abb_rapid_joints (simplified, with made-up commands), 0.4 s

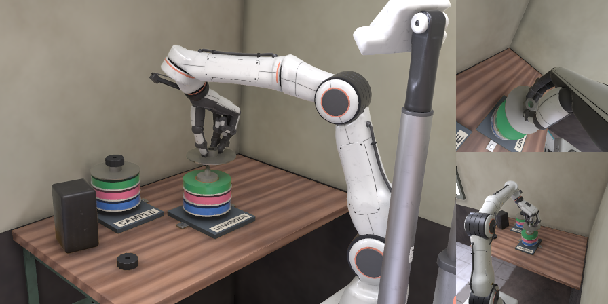R joints -15 13 80 -75 115 62, 604 1 206, 1 -1 -100, 8 -100 1, 29, tips 21 42 176, 33 92 177, 9 93 177, -14 61 80, -31 59 72. Torso joints 320. Base. Camera -503 1082 757, 65 -68 -34, -71 -70 2
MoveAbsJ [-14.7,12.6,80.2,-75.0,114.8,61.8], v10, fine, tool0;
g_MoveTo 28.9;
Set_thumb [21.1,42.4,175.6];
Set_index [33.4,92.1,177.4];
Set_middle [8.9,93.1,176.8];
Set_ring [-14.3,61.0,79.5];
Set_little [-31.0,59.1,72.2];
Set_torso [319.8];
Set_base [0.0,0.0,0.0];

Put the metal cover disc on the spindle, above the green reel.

MoveAbsJ [-15.8,13.2,80.4,-74.4,115.2,63.0], v40, fine, tool0;
g_MoveTo 13.9;
Set_thumb [24.0,55.5,171.6];
Set_index [32.2,84.7,175.3];
Set_middle [8.1,86.2,174.8];
Set_ring [-14.5,61.4,79.1];
Set_little [-30.4,59.1,72.3];
Set_base [0.1,0.0,0.0];
